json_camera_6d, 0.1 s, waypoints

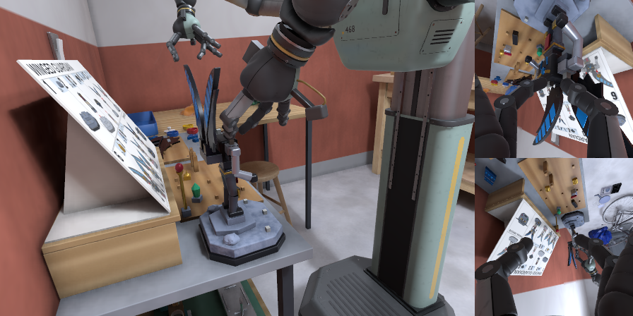R -159 -330 929, 8 96 -27, 100 -9 -2, 56, tips 0 -38 145, 23 101 131, 0 36 147, -23 101 131. L 2 -49 484, -42 61 67, -65 31 -69, 17, tips 0 18 145, 23 -101 131, 0 -17 147, -23 -100 132. Base. Camera 345, -8 -94 -34
{"right": {"position": [-0.159, -0.330, 0.929], "rotation": [0.043, 0.270, 0.962, 0.996, -0.093, -0.019], "gripper": 0.056, "thumb": [0.000, -0.038, 0.145], "index": [0.023, 0.101, 0.131], "middle": [0.000, 0.036, 0.147], "ring": [-0.023, 0.101, 0.131]}, "left": {"position": [0.002, -0.049, 0.484], "rotation": [0.628, 0.730, -0.271, -0.655, 0.306, -0.691], "gripper": 0.017, "thumb": [0.000, 0.018, 0.145], "index": [0.023, -0.101, 0.131], "middle": [0.000, -0.017, 0.147], "ring": [-0.023, -0.100, 0.132]}, "base": [0.000, 0.000, 0.000]}

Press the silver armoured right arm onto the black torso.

{"right": {"position": [-0.159, -0.330, 0.929], "rotation": [0.044, 0.271, 0.962, 0.995, -0.093, -0.019], "gripper": 0.056, "thumb": [0.000, -0.038, 0.145], "index": [0.023, 0.103, 0.129], "middle": [0.000, 0.036, 0.146], "ring": [-0.023, 0.102, 0.129]}, "left": {"position": [0.007, -0.030, 0.491], "rotation": [0.633, 0.724, -0.274, -0.654, 0.312, -0.689], "gripper": 0.017, "thumb": [0.000, 0.019, 0.144], "index": [0.023, -0.103, 0.129], "middle": [0.000, -0.016, 0.147], "ring": [-0.023, -0.104, 0.128]}, "base": [0.000, -0.001, 0.000]}
